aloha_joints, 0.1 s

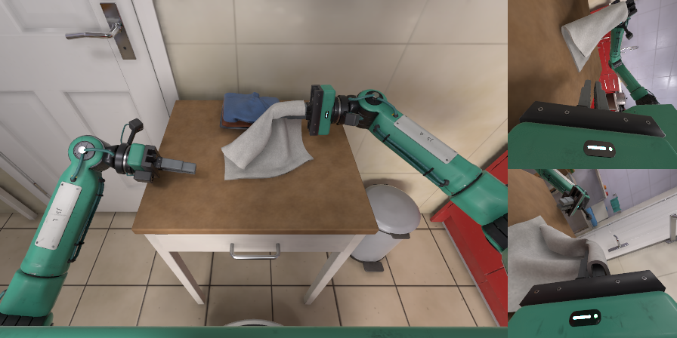R joints 51 40 -53 92 -40 51 29, 622 -63 925, 1 100 -4, 25 3 97, 3. L joints 15 30 -8 111 -75 80 -172, 500 147 856, -1 -97 -22, -42 -20 89, 8. Torso joints 510. Base. Head 0 50. Camera 132 0 1296, 64 0 -77, 0 -100 0
[0.270, 0.524, -0.136, 1.936, -1.303, 1.402, -3.004, 0.07, 0.898, 0.692, -0.922, 1.604, -0.692, 0.886, 0.498, 0.03, 0.510, 0.000, 0.000, 0.000, 0.001, 0.872]

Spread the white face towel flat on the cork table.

[0.270, 0.524, -0.136, 1.936, -1.303, 1.402, -3.004, 0.08, 0.917, 0.691, -0.943, 1.586, -0.671, 0.890, 0.579, 0.03, 0.510, 0.000, 0.000, 0.000, 0.001, 0.871]
